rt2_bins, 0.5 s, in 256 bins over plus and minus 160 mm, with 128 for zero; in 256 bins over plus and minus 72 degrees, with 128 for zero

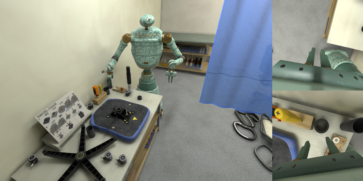R 404 -428 810, 10 -19 -98, -97 -23 -5, 54. L 365 301 840, 23 -2 -97, -26 -97 -3, 18. Base. Camera 1867 189 1745, -81 -16 -57, -16 99 -5

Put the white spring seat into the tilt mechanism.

0 62 146 88 146 136 100 131 128 128 128 128 128 128 213 128 128 128
